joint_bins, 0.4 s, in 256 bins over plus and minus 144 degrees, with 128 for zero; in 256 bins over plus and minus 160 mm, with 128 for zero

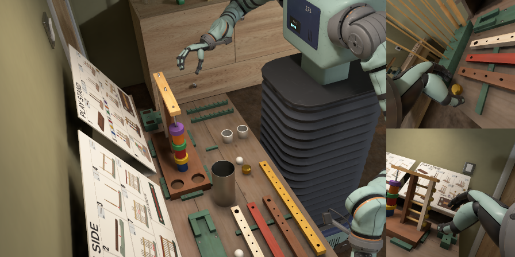R joints 9 60 -31 137 8 -47 102, 418 -163 210, 46 54 -71, 86 -8 50, 46, tips 12 10 105, 18 69 105, 4 68 105. L joints -8 39 32 92 43 -83 60, 309 657 56, 0 0 -100, -51 -86 0, 50, tips 13 -8 104, 18 -71 105, 4 -71 105. Torso joints 307. Base. Camera 691 941 882, -18 -75 -64, -95 30 -9

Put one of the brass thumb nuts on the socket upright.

128 128 128 128 128 128 128 146 128 128 128 128 128 128 128 128 128 125 131 128 126 135 136 115 147 128 127 128 128 129 128 128 129 128 128 128 128 128
